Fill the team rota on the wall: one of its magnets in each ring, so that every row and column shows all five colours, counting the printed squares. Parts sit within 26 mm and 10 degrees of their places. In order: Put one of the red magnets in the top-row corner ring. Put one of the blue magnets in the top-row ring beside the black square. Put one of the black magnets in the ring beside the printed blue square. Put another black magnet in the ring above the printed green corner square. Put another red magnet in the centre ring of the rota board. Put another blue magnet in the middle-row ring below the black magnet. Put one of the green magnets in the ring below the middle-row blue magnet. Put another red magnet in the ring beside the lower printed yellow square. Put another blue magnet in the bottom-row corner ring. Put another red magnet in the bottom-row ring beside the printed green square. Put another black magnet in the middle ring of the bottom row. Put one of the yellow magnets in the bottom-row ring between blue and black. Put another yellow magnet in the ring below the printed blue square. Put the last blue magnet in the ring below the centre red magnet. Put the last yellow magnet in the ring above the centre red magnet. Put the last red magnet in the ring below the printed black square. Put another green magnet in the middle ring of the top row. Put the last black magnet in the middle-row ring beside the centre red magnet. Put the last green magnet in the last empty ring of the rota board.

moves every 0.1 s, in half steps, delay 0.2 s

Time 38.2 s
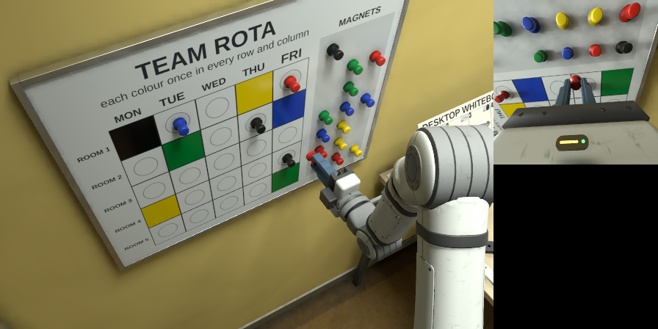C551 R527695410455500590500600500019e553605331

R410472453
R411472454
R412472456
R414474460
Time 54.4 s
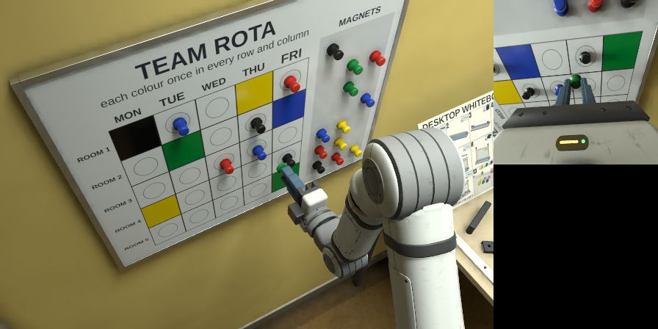C551 R510699403456500590500600500020e539609333

R477506522
R491500517
R495498510
R498498507
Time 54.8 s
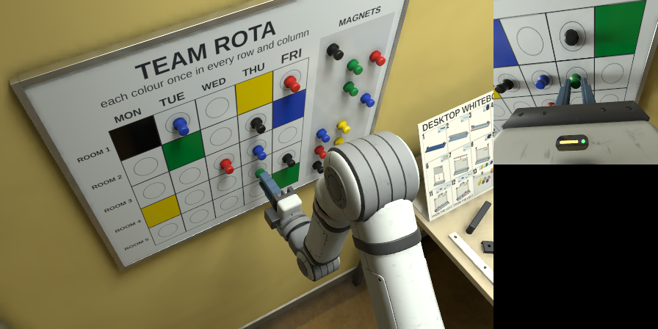C551 R501703407456500590500600500020e534612335

hold
hold
R499500501
R499500501500500500510
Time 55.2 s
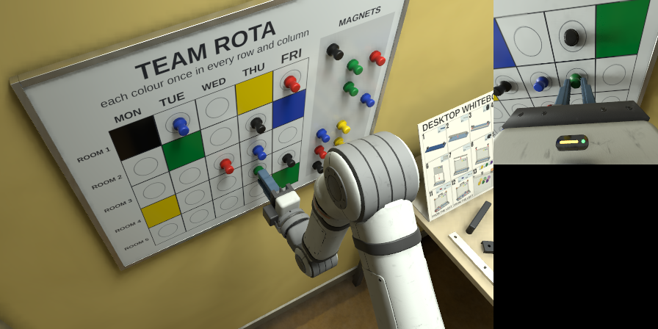C551 R501703407456500590500600500020e534612335

R498500504500500500506
R497500506500500500513
R498500504
R500500503500500500516
R498500504
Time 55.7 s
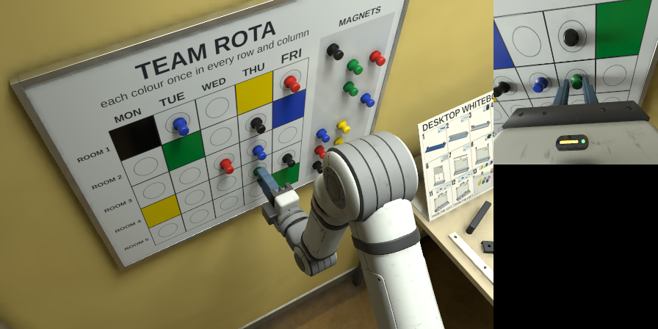C551 R500703408456500590500600500036e534613335

hold
hold
R500498500
hold
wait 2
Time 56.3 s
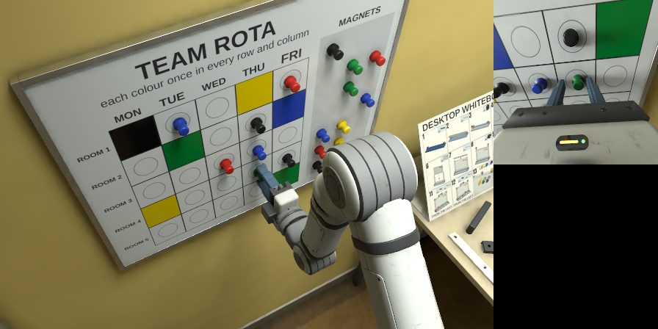C551 R500703409456500590500600500042e534613335

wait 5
R515506478
R534510460
R556512472
R574512497500500500493
R587512526
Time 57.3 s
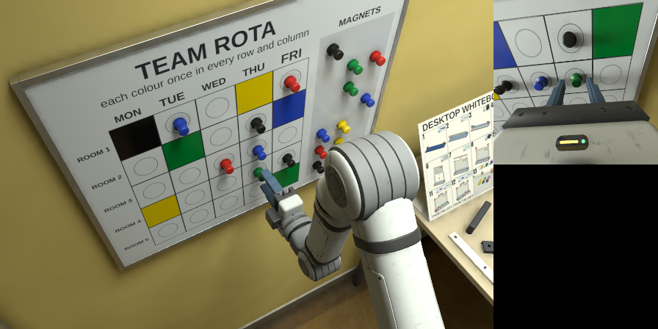C551 R505704404456500590500600500042e538613337

R592512543
R593512550
R592512551
R583510545
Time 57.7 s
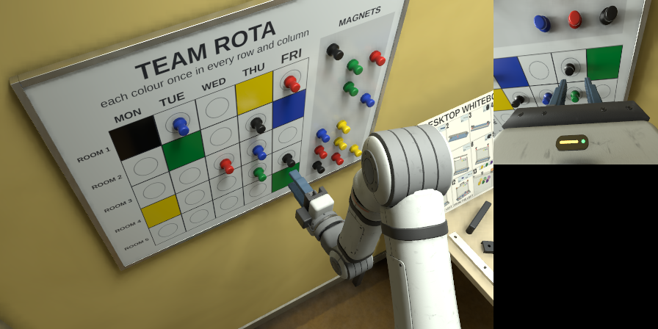C551 R524707410455500590500600500035e554616343

R571508538
R546504531
R520502525
R505500514
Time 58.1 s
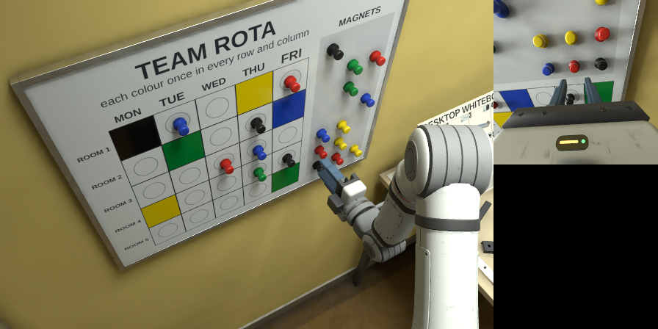C551 R542709420455500589500600500035e566619345

R501500504
hold
hold
R490494515
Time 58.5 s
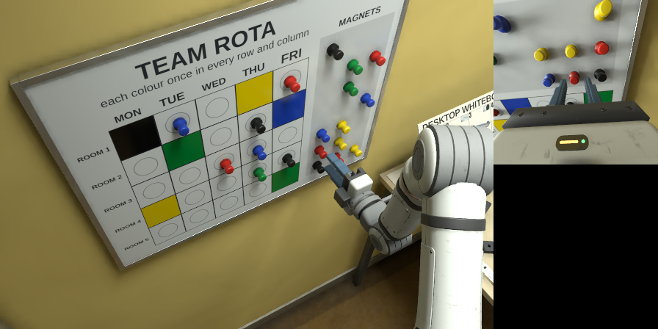C551 R542710422456500590500600500035e567620346

R483492529
R486494526
R494498514500500500465
R497498506
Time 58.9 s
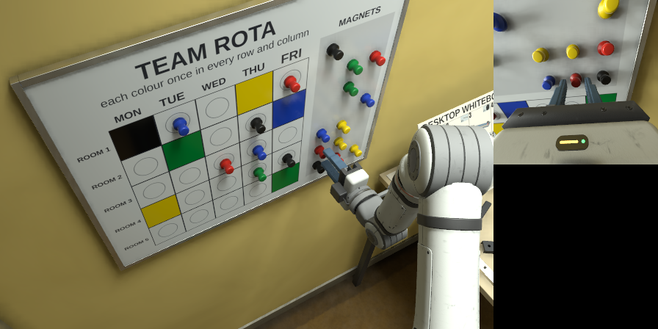C551 R540708427456500590500600500035e564620346

R497500503
hold
hold
hold
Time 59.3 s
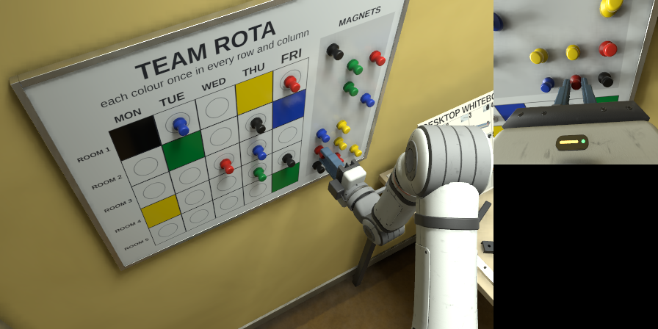C551 R539709427455500590500600500019e564620346

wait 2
R501498499
R508498488
R514498474
R516498458
R512498451
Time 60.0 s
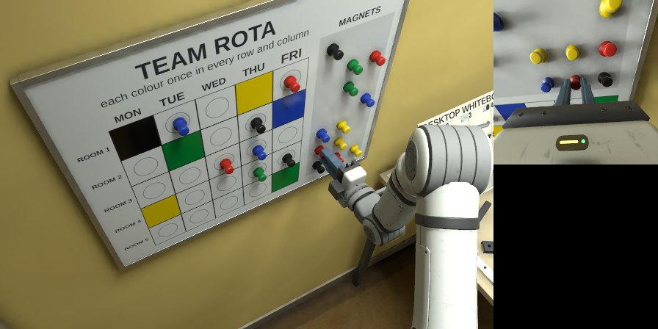C551 R540708425456500590500600500019e565619345

R507498466
hold
hold
hold
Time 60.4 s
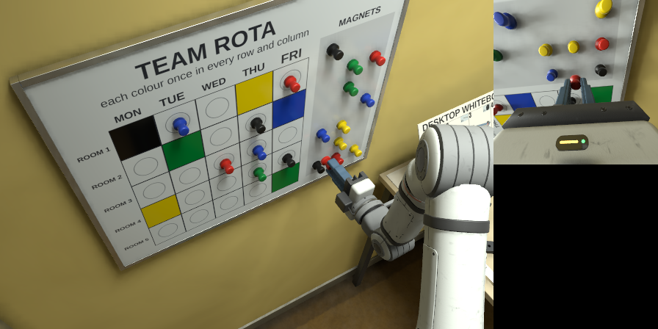C551 R543708417456500590500600500019e567618344

R478498488500500500509
R453496476
R429494465
R415494456
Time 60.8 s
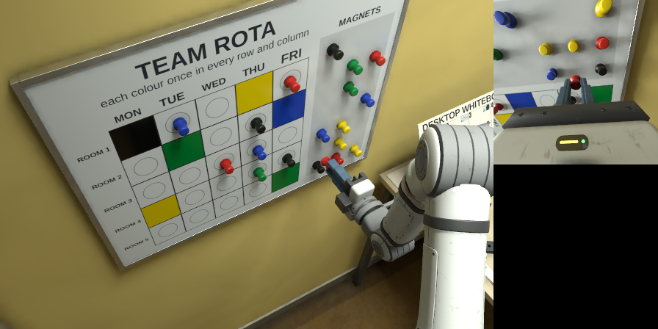C551 R540708416456500590500600500019e563617343

R410494453
R407492453500498500509
R407492453
R407492453
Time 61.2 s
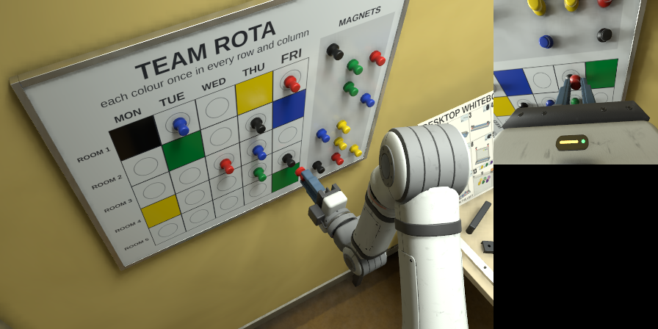C551 R518707406455500589500600500019e547614340

R408494454
R408494454
R407492453
R407492453501500499500
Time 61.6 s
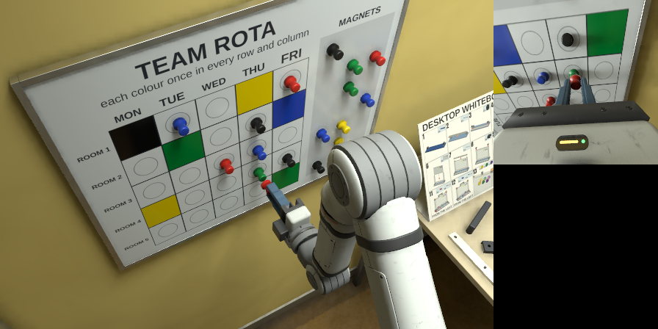C551 R498705395455500589500600499020e529613333

R410492453
R412494459
R416494480
R424496500
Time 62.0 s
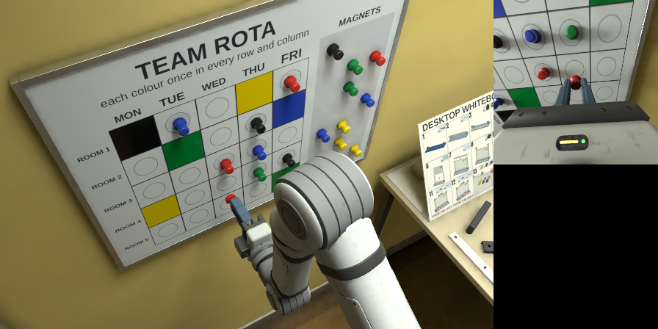C551 R478704386455500589500600500020e513612322

R450498517
R475498523
R491498519
R495500510
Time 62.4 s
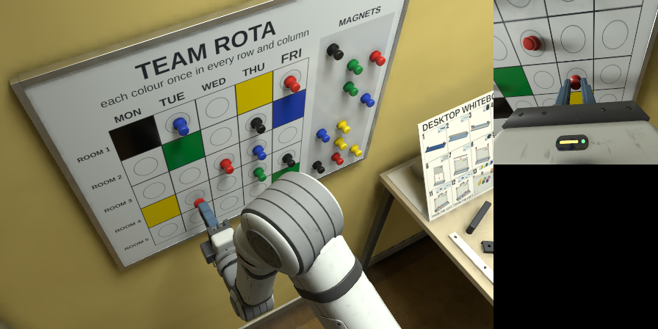C551 R466703387455500589500600500020e509613319

R498500504
R499500501500500500509
R500500500500500500497
hold
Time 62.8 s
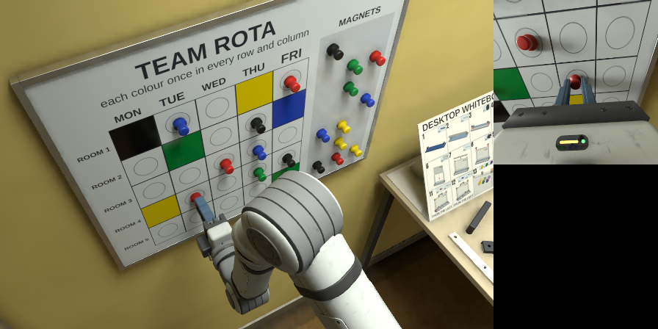C551 R465703389455500589500600500020e509613320

R500500500500500500496
R501500501500502500509
hold
R500500500
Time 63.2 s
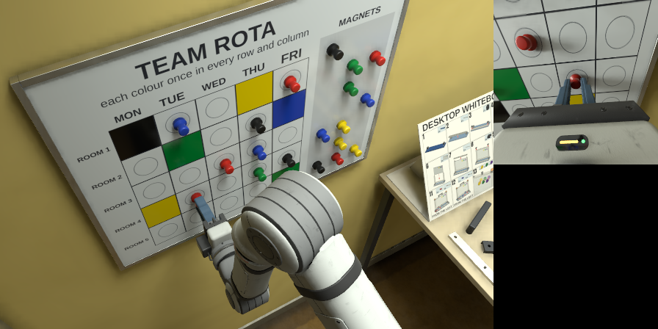C551 R465703389455500589499600500019e509613320

hold
hold
R499500501500498500510
R497500506500498500514
R498500507
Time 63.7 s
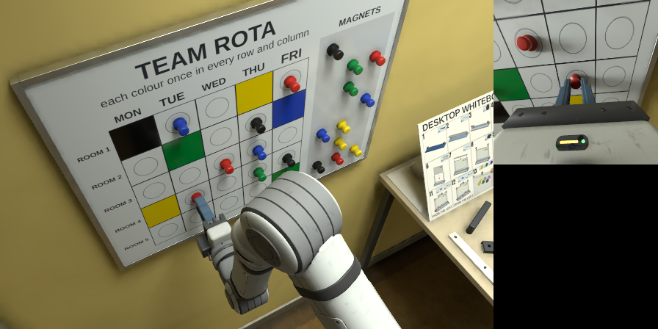C551 R465703389456500590499600500024e509613320

R498500504500500500509
R497498503
hold
hold
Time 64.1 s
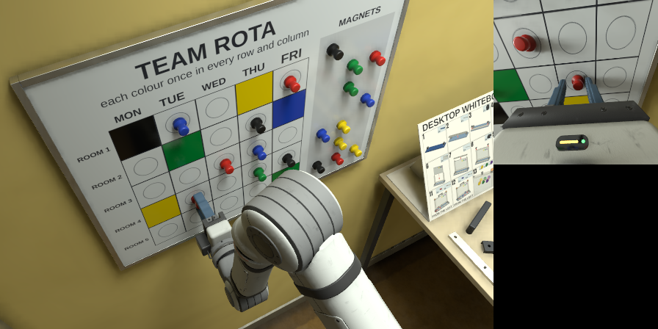C551 R465703390455500589499600500043e509614320

R501500501
hold
R500500500
hold
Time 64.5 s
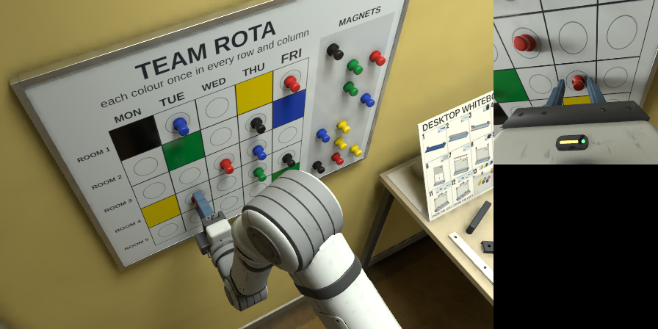C551 R465703391455500589499600500043e509614320

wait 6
R515504478
R534506460
R558500471
R575494498500500500493
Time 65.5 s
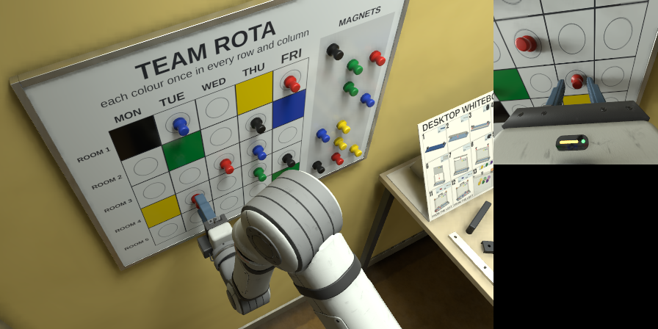C551 R468704386455500589499600500043e509613320

R585490524
R585488538
R585486544
R586486546
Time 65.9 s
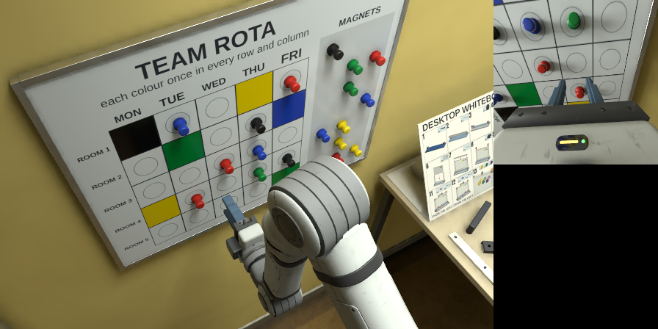C551 R488702391455500589500600500036e520610325

R586488546
R585488544
R583486545
R585486547
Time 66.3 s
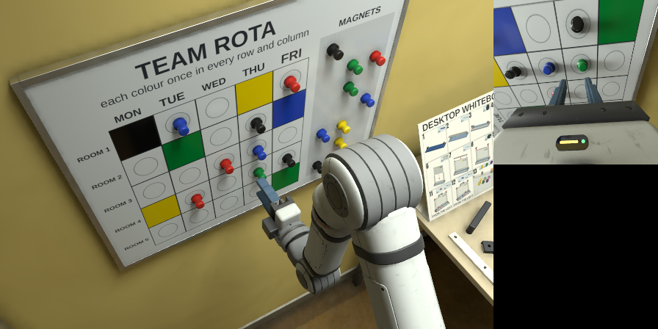C551 R507699401455500589500600500036e537608331

R586486546
R585486544
R585486544
R582488544
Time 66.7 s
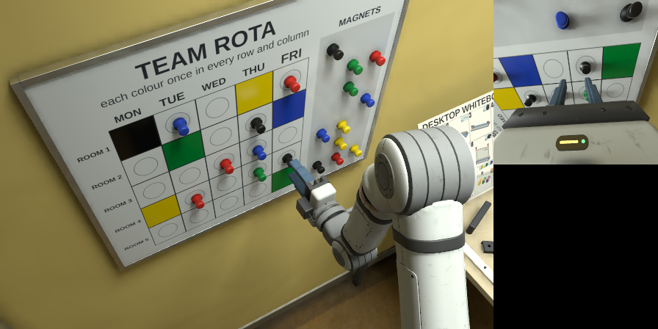C551 R523696410455500589500600500036e552607333

R576488541
R565490535
R541494530
R519498523
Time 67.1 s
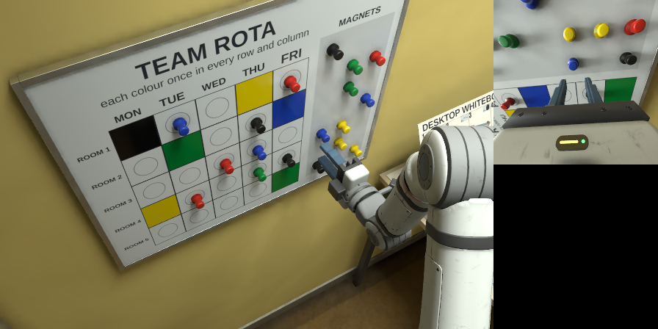C551 R540694418455500589500600500036e564607333

R504500513
R501500504
hold
hold
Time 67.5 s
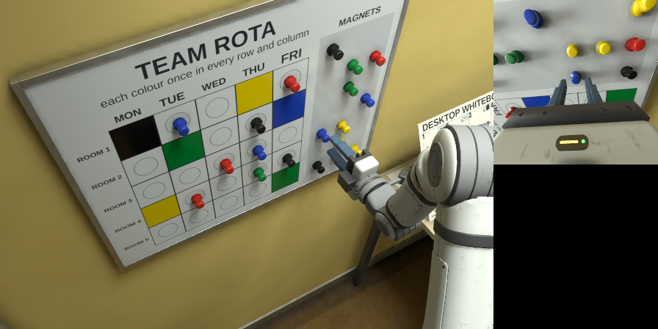C551 R543694422455500589500600500036e566608334

R490500515
R483498529
R486500526
R494498514500500500465
R497498506
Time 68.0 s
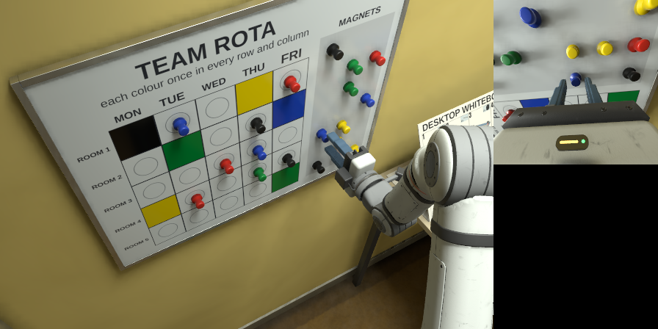C551 R540694426455500589500600500036e564609335

hold
hold
hold
hold
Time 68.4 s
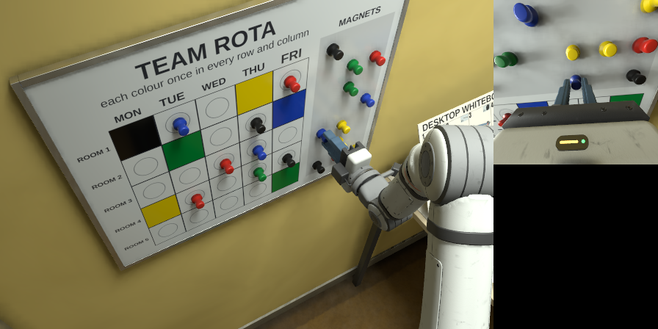C551 R540694427455500589500600500019e564609336

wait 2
R501498499
R506498489
R514498474
R516500458
R513502452
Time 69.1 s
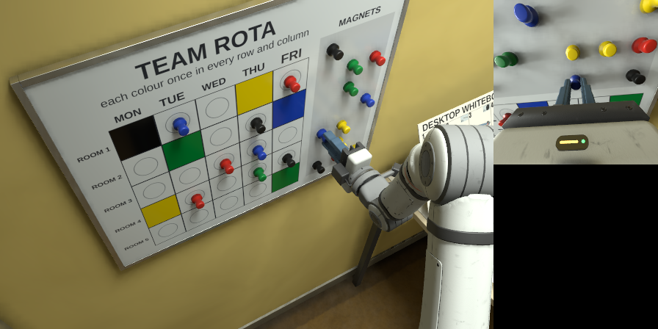C551 R541693424455500589500600500019e564608335

R507502466
hold
hold
hold
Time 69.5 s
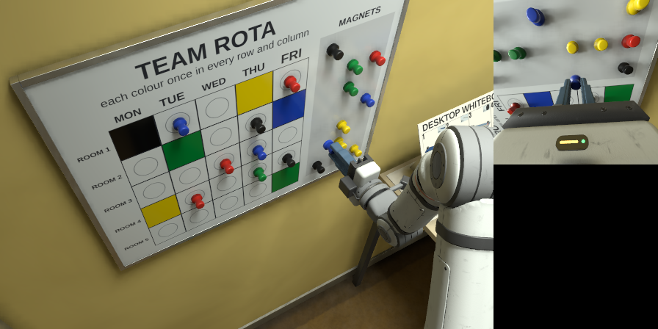C551 R543694417455500589500600500019e566607333

R479506489500502500509
R454514477
R429522465500500500500
R417526457
